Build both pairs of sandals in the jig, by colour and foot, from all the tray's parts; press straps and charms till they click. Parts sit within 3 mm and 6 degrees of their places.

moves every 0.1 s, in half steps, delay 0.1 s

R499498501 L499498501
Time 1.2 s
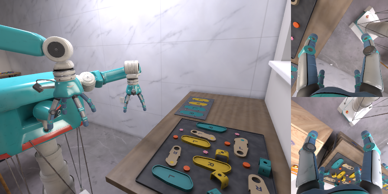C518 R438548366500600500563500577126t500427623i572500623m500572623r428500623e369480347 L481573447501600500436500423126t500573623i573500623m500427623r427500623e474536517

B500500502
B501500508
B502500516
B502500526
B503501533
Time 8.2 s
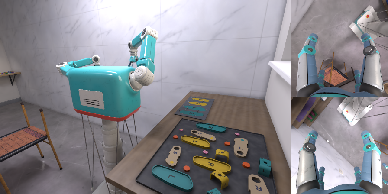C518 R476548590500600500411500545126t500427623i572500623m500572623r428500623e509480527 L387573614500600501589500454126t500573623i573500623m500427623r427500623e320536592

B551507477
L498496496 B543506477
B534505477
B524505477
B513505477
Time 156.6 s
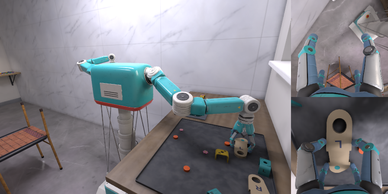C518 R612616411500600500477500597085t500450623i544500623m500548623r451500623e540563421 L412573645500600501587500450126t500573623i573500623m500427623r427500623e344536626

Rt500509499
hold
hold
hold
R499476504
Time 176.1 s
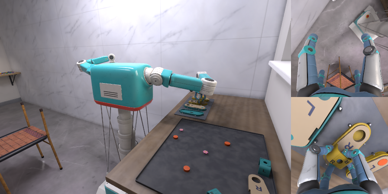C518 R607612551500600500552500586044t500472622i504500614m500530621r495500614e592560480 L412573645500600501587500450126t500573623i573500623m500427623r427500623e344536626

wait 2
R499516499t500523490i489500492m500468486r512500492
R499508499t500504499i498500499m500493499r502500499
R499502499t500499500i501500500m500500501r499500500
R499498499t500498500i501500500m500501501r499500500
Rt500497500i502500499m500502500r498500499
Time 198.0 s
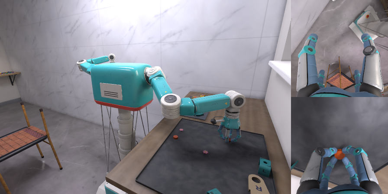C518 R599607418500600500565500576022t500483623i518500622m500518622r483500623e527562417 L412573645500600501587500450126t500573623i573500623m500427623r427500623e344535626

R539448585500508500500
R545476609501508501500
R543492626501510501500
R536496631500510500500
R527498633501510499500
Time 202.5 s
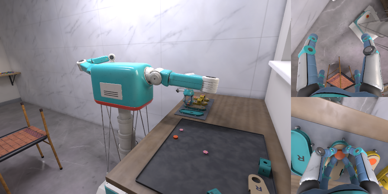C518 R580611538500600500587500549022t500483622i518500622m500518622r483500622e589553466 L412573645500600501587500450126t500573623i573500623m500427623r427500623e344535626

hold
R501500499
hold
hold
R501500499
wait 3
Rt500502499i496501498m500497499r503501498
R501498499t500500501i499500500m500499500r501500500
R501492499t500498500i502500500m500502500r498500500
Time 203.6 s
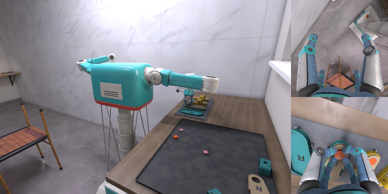C518 R580611538500600500587500549022t500483622i518500622m500518622r483500622e589553466 L412573645500600501587500450126t500573623i573500623m500427623r427500623e344535626

R500486500t500498500i502500500m500502500r498500500
R499486499
R499490499i501500500m500501500
R499494499t500498500i501500500r499500500
Ri502500501m500501501r498500501
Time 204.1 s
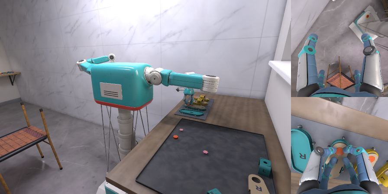C518 R580609538500600500587500549026t500481623i520500622m500520622r480500622e589552466 L412573645500600501587500450126t500573623i573500623m500427623r427500623e344535626

Rm500501501
Rt500499501m500501501
Ri501500500m500501500r499500500
Rr499500500
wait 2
R503484497t500492499i508500500m500508500r492500500
R508470491t500487499i513500500m500513500r487500500
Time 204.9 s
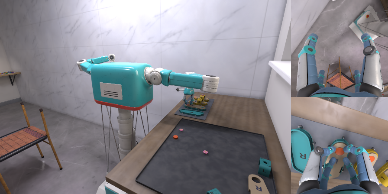C518 R580608538500600500587500549033t500477623i523500623m500523623r477500623e589551466 L412573645500600501587500450126t500573623i573500623m500427623r427500623e344535626

R523462475t500488500
R536462457e480444459 Le499500499
R542474444t500498500i503500500m500503500e471494445
R545488433e464534438
R550496419e455546433
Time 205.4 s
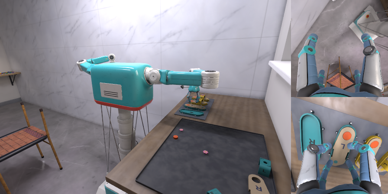C518 R588601528500600500587500549056t500465623i534500623m500534623r465500623e585543458 L412573645500600501587500450126t500573623i573500623m500427623r427500623e344535626

R552496402e445540430
R549496384499502499500e435530426
R542498374
R532498371
R520498371
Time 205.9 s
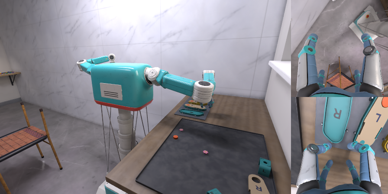C518 R603601496500600501587500548055t500466623i534500623m500534623r465500623e566556434 L412573645500600501587500450126t500573623i573500623m500427623r427500623e344535626

R512498369
R500498367
R489498370499502499500e415516460
R478500371
R468500373
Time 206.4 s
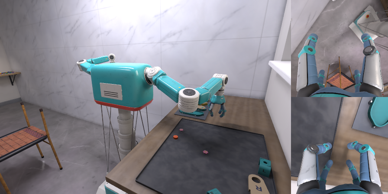C518 R603601464500600501588500548055t500466623i534500623m500534623r465500623e548559423 L412573645500600501587500450126t500573623i573500623m500427623r427500623e344535626

R460498374
R451496380e415502481
R442498382e414520491
R432500387e413516495
R424500393499502501500e413504498
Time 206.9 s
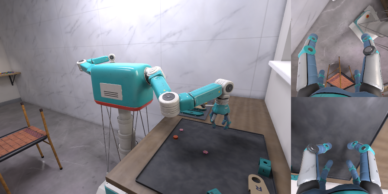C518 R592601431501600501588499547055t500466623i534500623m500534623r465500623e524561417 L412573645500600501587500450126t500573623i573500623m500427623r427500623e344535626

R417498397e418512505
R415498406e424516510
R416502417e430512513
R430508438e443510513
R446512458e460510512
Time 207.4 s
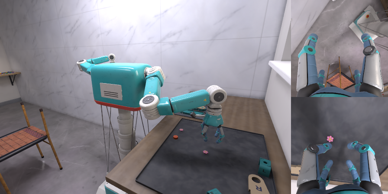C518 R569602404500600500588500547055t500466623i534500623m500534623r465500623e500564418 L412573645500600501587500450126t500573623i573500623m500427623r427500623e344535626

R472512478
R490508491
hold
hold
hold
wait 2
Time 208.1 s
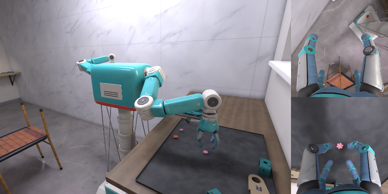C518 R565604400500600500588500547055t500466623i534500623m500534623r465500623e497565419 L412573645500600501587500450126t500573623i573500623m500427623r427500623e344535626

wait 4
R500520503500502500500t500505500i494500500m500494500r506500500
R500540503t500512500i488500500m500488500r512500500
R500550500i488500500r512500500
R500548500t500512500i488500500m500488500r512500500
R500534500t500511500i488500500m500488500r512500500
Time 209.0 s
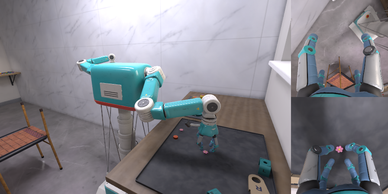C518 R565613401500600500589500546035t500476623i524500623m500525623r475500623e496570421 L412573645500600501587500450126t500573623i573500623m500427623r427500623e344535626

R500520500t500503499i495500498m500496498r504500498
Rt500505498i492500497m500492497r508500497
Rt500501500i499500500m500499500r501500500
Rt500505499i494500499m500495499r505500499
R500498500i494500498m500494498r506500498
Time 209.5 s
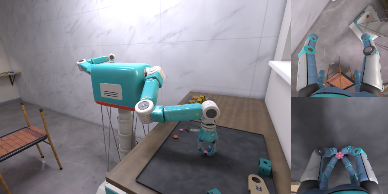C518 R565617401500600500589500546021t500483623i516500622m500517622r484500622e496572422 L412573645500600501587500450126t500573623i573500623m500427623r427500623e344535626

hold
hold
hold
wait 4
R502476504
R505450510
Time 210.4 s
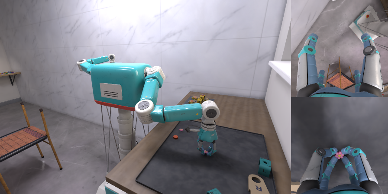C518 R565616401500600500589500546020t500483623i515500623m500517623r484500622e496572422 L412573645500600501587500450126t500573623i573500623m500427623r427500623e344535626

R519430527
R531428549
R546448578e540500490
R556474600e555516495
R561492612
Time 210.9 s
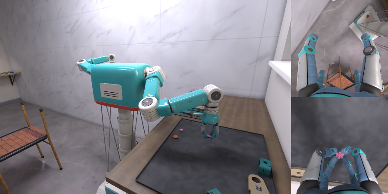C518 R572601415500600500589500546020t500483623i515500623m500517623r484500622e502567419 L412573645500600501587500450126t500573623i573500623m500427623r427500623e344535626

R561496618
R558498621
R557498620e585496500
R553498621i494499497m500495499r506499497e591486503
R549498623e595478507
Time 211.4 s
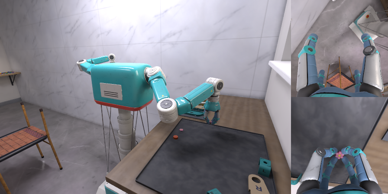C518 R587601447500600499589501546020t500483623i515500623m500517623r484500622e522570419 L412573645500600501587500450126t500573623i573500623m500427623r427500623e344535626

R547498625e602476515
R543498626e607480527
R540498626e608468534
R538498627e609464546
R535498630e608464558
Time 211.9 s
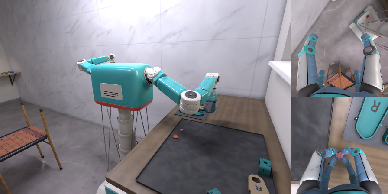C518 R599601485500600499589501546020t500484623i515500622m500517623r484500622e557561429 L412573645500600501587500450126t500573623i573500623m500427623r427500623e344535626

R532498630e603458567
R529498630e600452580
R525496626
R519496608
R515496588
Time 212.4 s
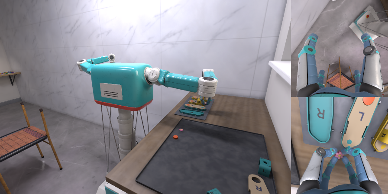C518 R605601519500600499589501546020t500484623i515500622m500517623r484500622e581548451 L412573645500600501587500450126t500573623i573500623m500427623r427500623e344535626

R512498580
R509498577503500500500e538482566
R509498575e532512563 Le500500500
R507498573
R507500573501500499500
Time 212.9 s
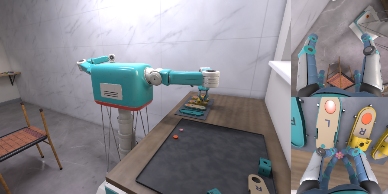C518 R607601540500600499589501546020t500484623i515500622m500517623r484500622e591547469 L412573645500600501587500450126t500573623i573500623m500427623r427500623e344535626

R504504571
R502508558
R501508533
R499504510
R499498501
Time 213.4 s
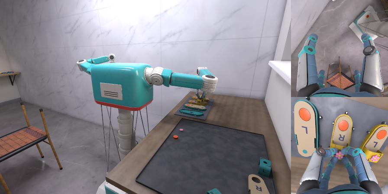C518 R608603552500600500589500546020t500484623i515500622m500517623r484500622e593556481 L412573645500600501587500450126t500573623i573500623m500427623r427500623e344535626

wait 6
R499498499
hold
hold
R497496497
R497498495
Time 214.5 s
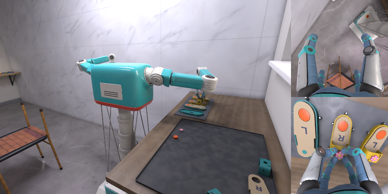C518 R608603552500600500589500546020t500484623i515500622m500517623r484500622e593556481 L412573645500600501587500450126t500573623i573500623m500427623r427500623e344535626

R498500496
R499504499
R499504499
R499504499
R499504499
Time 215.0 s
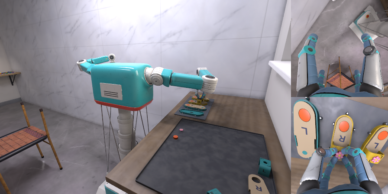C518 R607604551500600500589500546020t500484623i515500622m500517623r484500622e593556480 L412573645500600501587500450126t500573623i573500623m500427623r427500623e344535626

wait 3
Rt500503499i494499497r506499497
Ri494499497r506499497
Ri494499497r506499497
Ri494499497r506499497
Ri494499497r506499497
Ri494499497r506499497
Ri495499498m500496499r505499498
Rt500501500i498500500m500499500r502500500
R500496500t500499500i501500500m500501500r499500500
R500490500t500498500i502500500m500502500r498500500
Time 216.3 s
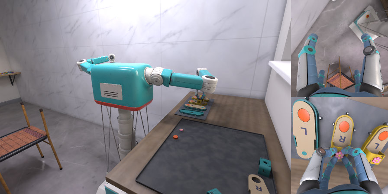C518 R607604551500600500589500546021t500483623i516500623m500517624r484500622e593556480 L412573645500600501587500450126t500573623i573500623m500427623r427500623e344535626

R500484500t500496500i503500500m500503500r497500500
R500482500t500496500i504500500m500504500r496500500
R499484499r497500500
Ri503500500
Rr498500501
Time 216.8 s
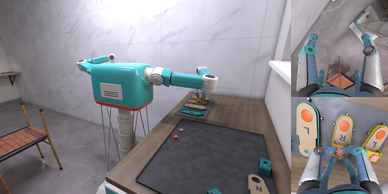C518 R607601551500600500589500546030t500478623i520500623m500522624r480500622e593555480 L412573645500600501587500450126t500573623i573500623m500427623r427500623e344535626

hold
hold
Ri501500500r499500500
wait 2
R500498500t500505500i496500500m500494499r505500500
R500500500r504500500
Rt500505500m500494500r505500500
R500500497t500505500i496500500m500495500r505500500
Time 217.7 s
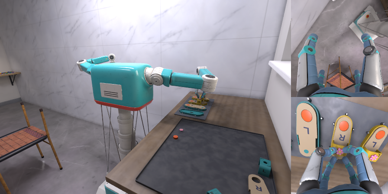C518 R607602552500600500589500546021t500483623i519500623m500517623r482500623e593555480 L412573645500600501587500450126t500573623i573500623m500427623r427500623e344535626

R500502497t500505500i496500500m500495500r505500500
Rt500505500i496500500m500495500r505500500
R500500500t500505500i495500500m500495500r505500500
R500502500t500505500i495500500m500495500r505500500
R500506500t500505500i495500500m500494500r505500500
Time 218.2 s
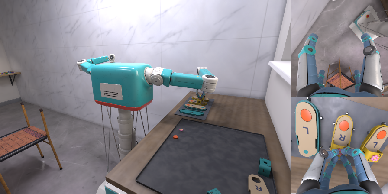C518 R607602551500600500589500546009t500489623i514500623m500512623r488500623e593555480 L412573645500600501587500450126t500573623i573500623m500427623r427500623e344535626

R499510499t500506500i495500500m500494500r505500500
R499516499t500506500i495500500m500494500r506500500
R499524499i495500500m500494499r506500499
R499526499i494500500m500495499r506500499
R499530499t500504498i496500499m500496498r504500498
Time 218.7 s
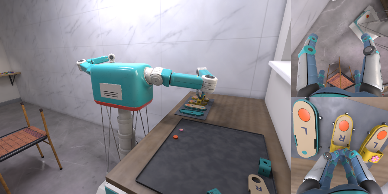C518 R607603552501600501589498546000t500494625i509500625m500507625r491500625e593556480 L412573645500600501587500450126t500573623i573500623m500427623r427500623e344535626

Rt500509495i490500494m500488494r512500494
Rt500513493i484500490m500482490r518500490
Rt500517489i478500485m500476484r524500484
Rr523500485
R500526497t500515490i480500487m500479485r522500486
R500518497t500499499i496500497m500495496r505500496
R500510497t500471504i529500504m500529504r472500504
R499498499t500448501i547500502m500551501r450500501
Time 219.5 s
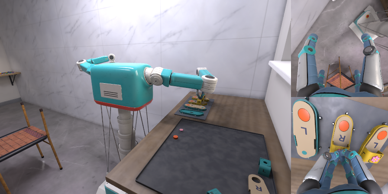C518 R607603552501600500589499546001t500493623i510500623m500507623r491500623e593556480 L412573645500600501587500450126t500573623i573500623m500427623r427500623e344535626

R499486499t500447500i555500499m500551501r448500500
R499480499t500464496i539500496m500543496r461500496
R499480499t500485497i519500496m500521496r481500496
Ri506500498m500509497r493500498
Rm500502499
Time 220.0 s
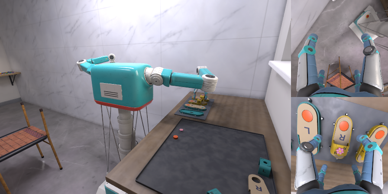C518 R607601551500600500589500546110t500438624i562500623m500562623r439500623e594554480 L412573645500600501587500450126t500573623i573500623m500427623r427500623e344535626

hold
hold
hold
B493500500
B481500500
B469500500
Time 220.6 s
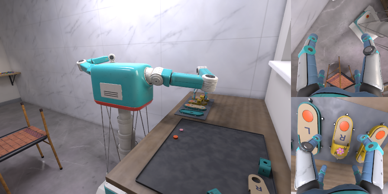C518 R606601551500600499589500546110t500438624i562500623m500562623r439500623e593554480 L411573644500600500587500450126t500573623i573500623m500427623r427500623e343535625

B458500498
B449500498
B442501498
R500496497 B439501499
B438501499
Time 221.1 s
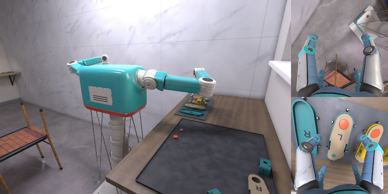C518 R593601527500600500589500546110t500438624i562500623m500562623r439500623e581554459 L398573620500600501587500450126t500573623i573500623m500427623r427500623e331535604

B440500500
B446500500
B455500500
B465500500
B478500500
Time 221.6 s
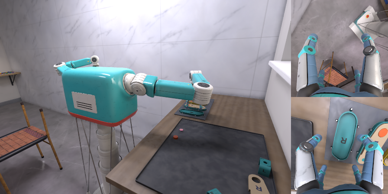C518 R579600502500600500589500546110t500438624i562500623m500562623r439500623e567554433 L384573595500600501587500450126t500573623i573500623m500427623r427500623e317535578

hold
hold
R501500501
R500496484500504500500
R501496466500510500500
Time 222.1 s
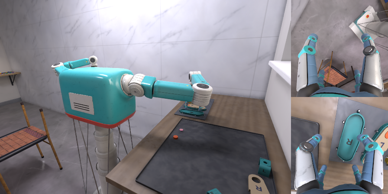C518 R577601499500600500589500546110t500438624i562500623m500562623r439500623e564554428 L382573592500600501587500450126t500573623i573500623m500427623r427500623e314535573

R506498439500520500500
R508498419500528500500
R506496415501528499500e472422429 Le500500500
R504496426500524500500e471428442
R503498436500522500500e473468452
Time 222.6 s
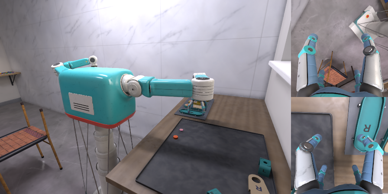C518 R580600479501600500597499524110t500438624i562500623m500562623r439500623e558539410 L382573592500600501587500450126t500573623i573500623m500427623r427500623e314535573

R504500432499522501500e470526444
R507500407499530501500e459560426
R508500385500538500500
R511496373499540499500
R510496370499542499500
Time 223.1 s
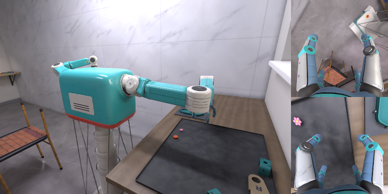C518 R583601454500600500600500495110t500438624i562500623m500562623r439500623e546550391 L382573592500600501587500450126t500573623i573500623m500427623r427500623e314535573

R510498370500544500500
R512498369500544500500
R512498369497542500500
R510498370497542500500e445502462
R510498370499544499500e450504469
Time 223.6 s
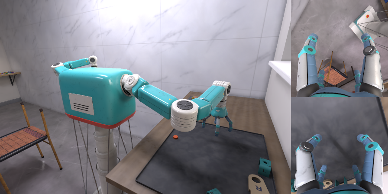C518 R586600422500600500592500460110t500438624i562500623m500562623r439500623e532557379 L382573592500600501587500450126t500573623i573500623m500427623r427500623e314535573

R512498369500544500500e456514477
R510500370500542500500
R510498370499542499500
R510498370497544500500
R510498370499544501500
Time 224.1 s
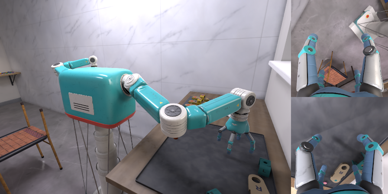C518 R590600387500600500568500427110t500438624i562500623m500562623r439500623e521558372 L382573592500600501587500450126t500573623i573500623m500427623r427500623e314535573

R511504373500542500500
R510510380499538499500
R508512400499532499500
R507510426499526499500
R504506456499516499500
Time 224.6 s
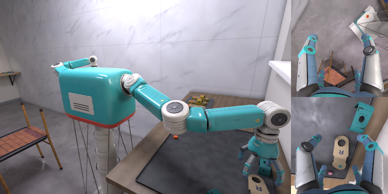C518 R594603355500600501536501407110t500438624i562500623m500562623r439500623e525555374 L382573592500600501587500450126t500573623i573500623m500427623r427500623e314535573

R502500480
R501498493
hold
hold
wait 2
R494500498500502500500t500505500i496500500m500496500r503500500
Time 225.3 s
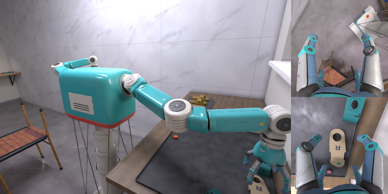C518 R595603352500600500534500406110t500438624i562500623m500562623r439500623e526555374 L382573592500600501587500450126t500573623i573500623m500427623r427500623e314535573

R490500496t500513500i488500500m500488500r512500500
R487498497500502500500i487500500m500488500
R488498495500502500500i495500500m500495500r510500500
R493502496t500504500i495500500m500495500
R499508499t500494500i495500500m500495500r503500500
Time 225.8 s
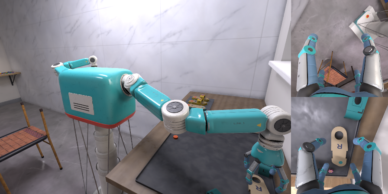C518 R592604351500600500532500405087t500450624i551500623m500551623r450500623e523555373 L382573592500600501587500450126t500573623i573500623m500427623r427500623e314535573

R501522501t500499500i487500499m500487499r511500499
R500534500t500501499i499500500m500498500r501500500
R499542499t500502499i499500500m500499500r502500500
R499542499t500503500i505500501m500505501r496500501
R500532500t500502500i503500500m500503500r497500500
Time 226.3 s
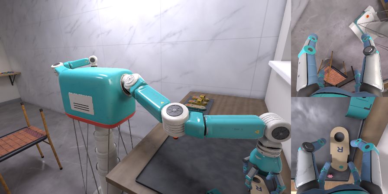C518 R592612351500600500532500405081t500450623i545500623m500545623r455500623e523560374 L382573592500600501587500450126t500573623i573500623m500427623r427500623e314535573

R500520500
hold
hold
R500498500
hold
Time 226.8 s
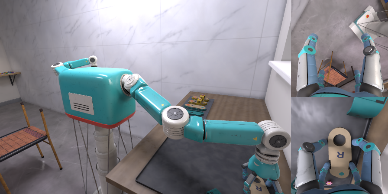C518 R592616351500600500532500405082t500452623i548500623m500548623r452500623e523561374 L382573592500600501587500450126t500573623i573500623m500427623r427500623e314535573

Rt500504500i496500500m500496500r504500500
Rt500512500i488500500m500488500r512500500
Rt500512500i488500500m500488500r512500500
Rt500508500i492500500m500492500r508500500
Rt500503499i495500499m500494499r505500499
